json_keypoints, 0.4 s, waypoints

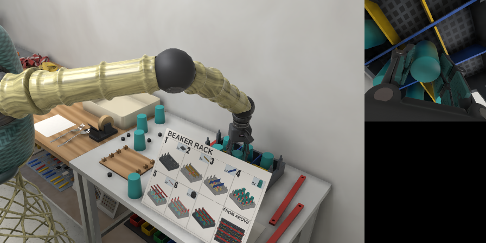R 850 -454 90, 0 1 -100, -85 52 0, 48. Camera -37 -1252 926, 52 69 -50, 81 -59 2
{"arm": {"points": [850.0, -454.8, 209.9, 879.5, -471.4, 89.8, 821.3, -435.9, 89.9]}}

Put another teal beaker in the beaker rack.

{"arm": {"points": [850.2, -455.2, 196.1, 875.9, -469.3, 76.2, 826.1, -439.0, 76.1]}}
